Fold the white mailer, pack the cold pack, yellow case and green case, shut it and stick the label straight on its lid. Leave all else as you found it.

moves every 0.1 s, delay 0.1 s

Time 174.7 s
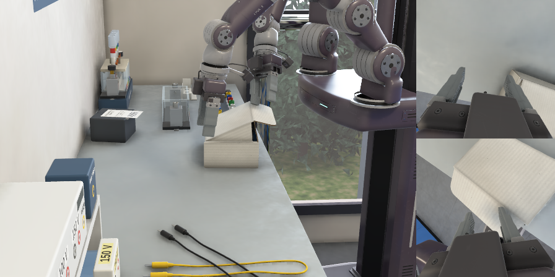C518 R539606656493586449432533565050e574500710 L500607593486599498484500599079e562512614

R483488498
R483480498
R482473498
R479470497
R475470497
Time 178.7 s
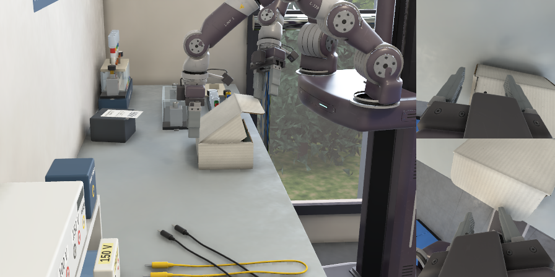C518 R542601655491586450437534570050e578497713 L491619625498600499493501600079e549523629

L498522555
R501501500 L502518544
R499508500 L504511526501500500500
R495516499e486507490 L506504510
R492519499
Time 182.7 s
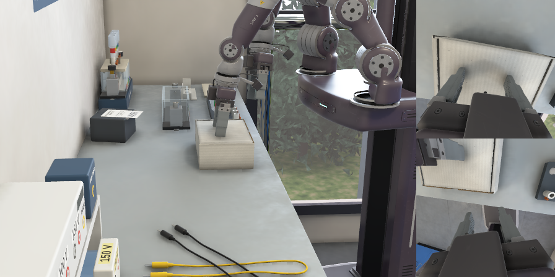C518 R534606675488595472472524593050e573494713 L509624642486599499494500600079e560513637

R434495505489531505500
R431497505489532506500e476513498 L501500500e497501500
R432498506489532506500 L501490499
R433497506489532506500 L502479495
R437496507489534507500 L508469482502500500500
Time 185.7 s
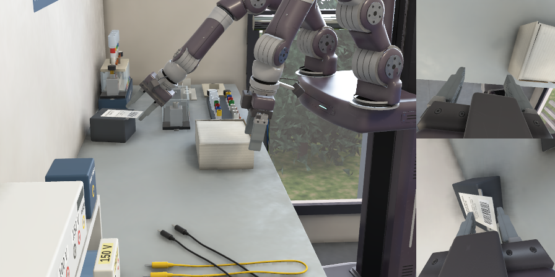C518 R443622685431571511570570489044e534537700 L529614593485598513495486599079e576505609

hold
R500497501
hold
hold
R501499501500500500460 L501499501500500500460
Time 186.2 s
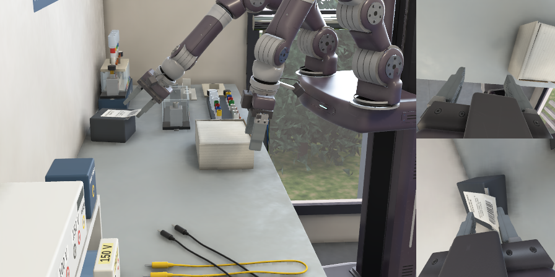C518 R442619685430571511570571489044e533536700 L529614593485598513495486599079e576505609

R501499500500500500460 L501499501500500500460
R501499500500500500468 L501499500500500500460
L501500500500500500460
hold
hold
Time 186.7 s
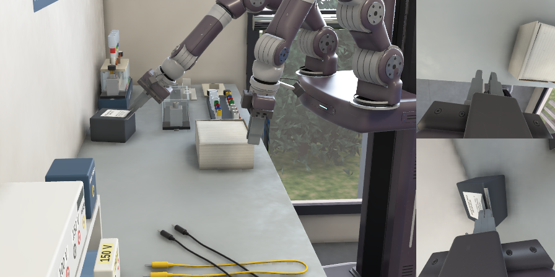C518 R442619685430571511570571489000e533536700 L529614592485598513495486599000e576505609

R500499501
hold
R500493501
R500481501
R500464501
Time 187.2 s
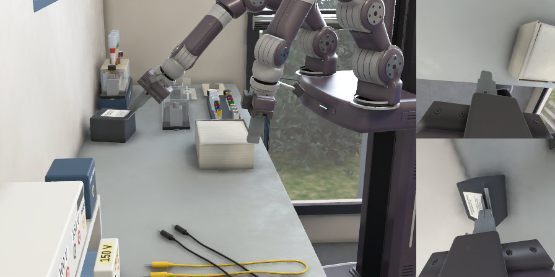C518 R442618685430571511570570489000e533535700 L529614592485598513495486599000e576505609

R502449500
R511445495500493500500
R527455485500480500500
R541472477500469500500
R550489473500464500500
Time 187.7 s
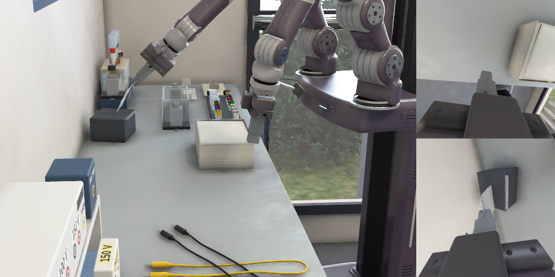C518 R447596682429571502571571498000e542518704 L529614592485598513495486599000e576505609

R553500471500461499500
R554504470499460499500
R555505469499460499500e508484508 Le500500500
R555506469499460498500e503488505
R555506469500459498500e501494502 L496498508501500499500
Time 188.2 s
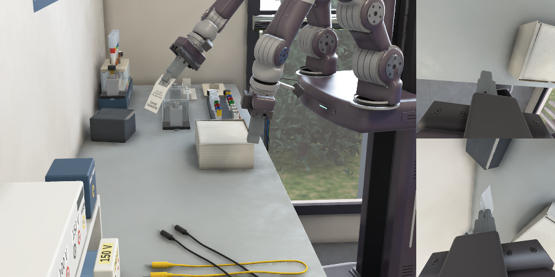C518 R473594668442570458556571542000e555508710 L529614592485598513495486599000e576505609

R555505470500459499500e499499500 L489495521502500497500
R555504470499460499500e495500497 L480493537505500495500e494500507
R554504471499460499500 L472491552507501493500
R548504474500464499500 L470492554508501492500
R539503480500471499500 L475492545507500494500
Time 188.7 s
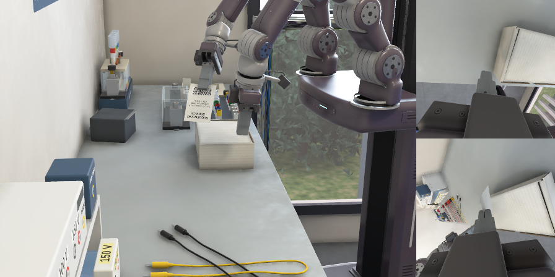C518 R500596652483571431516571569000e554506710 L521612606492598519494480598000e571507614

R527502486500481499500 L484494529505500497500
R514500493500490499500 L494496514
hold
hold
R501500501 L500500500
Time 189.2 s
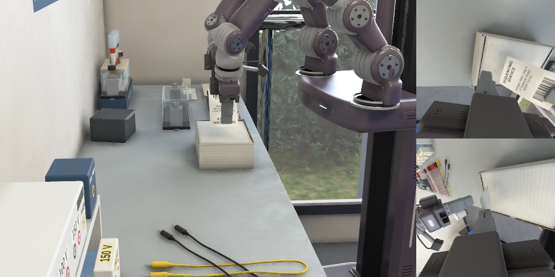C518 R511597646504571430495570571000e553507707 L514610619498597525493475597000e565509619

R501507502499500500500
R502521504
R502533509 L500500506
R502541515 L500503516
R501540517 L500506529
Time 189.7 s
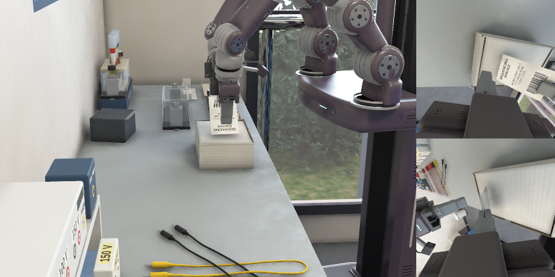C518 R511605647505570429495571570000e549511706 L513610619498597526493474596000e565509619

R500535516 L499508539
R500523511 L499512543
R501510506 L499516543501500500500
L500518537
R502500500 L500517527
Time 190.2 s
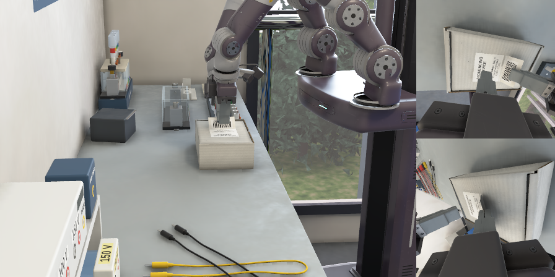C518 R511620654505570429495571570000e541520707 L512616638499597525493475596000e562511627

L500516516
L500515508
R501500500 L500511503
L500506500
L501505500
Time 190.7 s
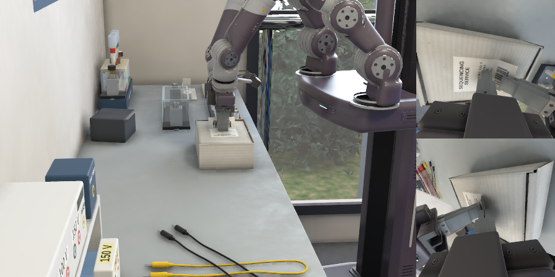C518 R511620654504570429495571570000e541520707 L512624646498597526493474596000e557515631

R501500500500500498500
L501505500
hold
hold
hold
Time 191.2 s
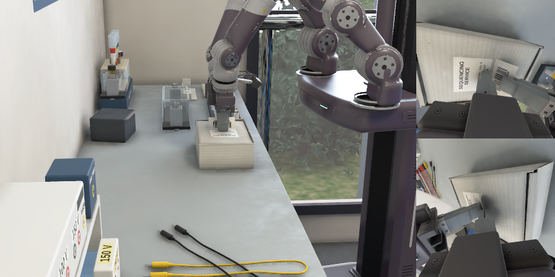C518 R511620654503570429494571570000e541520707 L512624646498597526493474596000e557515631

hold
R501500499
hold
hold
R501500499500500497513
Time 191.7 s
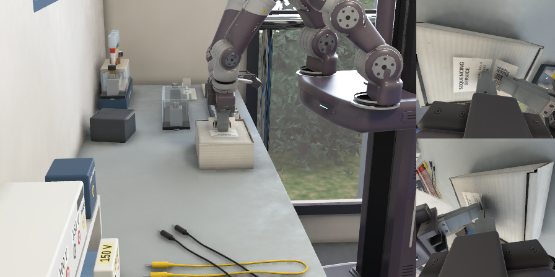C518 R511620654503570429494571570000e541520707 L512624646498597526494474596000e557515631

hold
hold
hold
R500497502
R500493506
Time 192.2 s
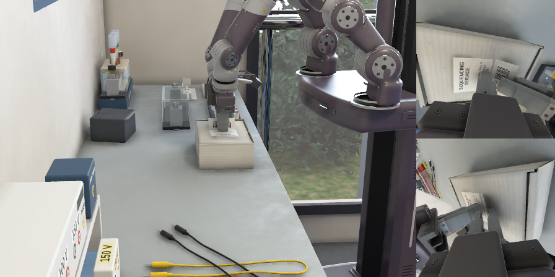C518 R511620654505570429495571570013e540520707 L512624646498597526493474596000e557515631

R500489511
R500486513
R499485517503500500500
R500486523508500501500
R500486528512500501500 L501501500
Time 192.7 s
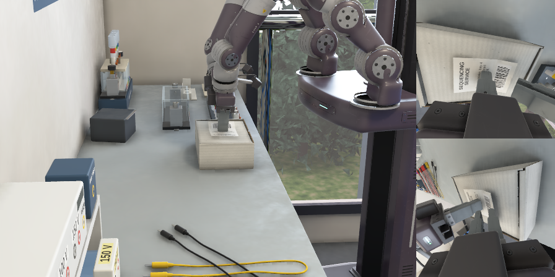C518 R511615659505571430496570571013e543516711 L512624646498597526494474596000e557515631

R501485531514500501500 L501495500
R500485531514500501500 L500491512
R501487527512500500500 L499491534
R501491519508499500500 L499499539
R501496509504499500500 L499509523
